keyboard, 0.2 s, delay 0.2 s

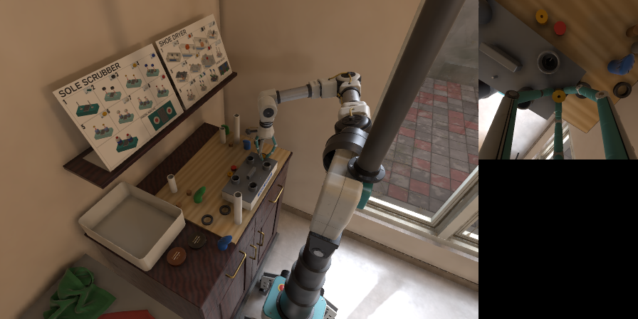R 120 928 982, 0 100 1, 39 -1 92, 23, tips 0 -17 199, 17 9 199, -15 9 199. Base. Camera 1019, 0 69 72, 100 0 0

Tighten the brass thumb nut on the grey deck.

> a1 w1 e23 x15 index 0 1 1
